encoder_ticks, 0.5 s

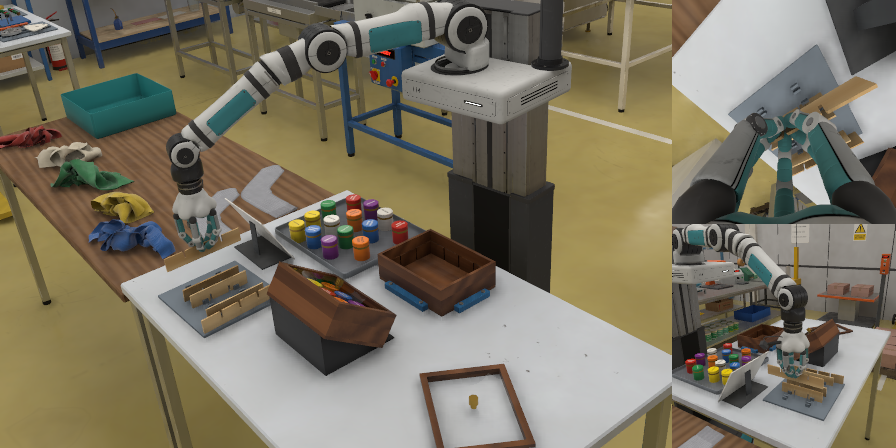R joints 22 82 39 0 59 -108, 730 -274 120, 0 0 -100, 8 100 0, 10, tips 0 -7 146, 11 -3 147, 8 14 146, -8 14 147, -11 -3 147. Torso joints 932. Base. Camera 1511 1261 1044, -55 -69 -48, -75 66 -10
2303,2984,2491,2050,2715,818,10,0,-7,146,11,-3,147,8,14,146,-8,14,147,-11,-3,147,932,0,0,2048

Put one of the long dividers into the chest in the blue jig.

2302,2986,2487,2049,2717,818,0,0,-4,144,7,0,144,7,10,144,-7,9,145,-7,0,144,932,-11,-6,2048
